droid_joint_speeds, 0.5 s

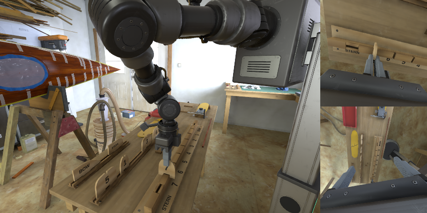R joints 148 -9 -128 75 -58 67 -145, 500 0 601, 0 0 -100, -65 -76 0, 110. L joints 68 86 -121 133 -47 -35 -28, 192 453 104, 0 0 -100, 48 -88 0, 5. Torso joints 935. Base. Camera -179 776 455, 76 -59 -28, -62 -79 0

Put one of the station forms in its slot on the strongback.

[0.00, 0.00, 0.00, 0.00, 0.00, 0.00, 0.00, 0.00, -0.06, -0.05, -0.02, -0.06, 0.11, -0.02, -0.05, 1.00, 0.000, 0.000, 0.000, 0.000]
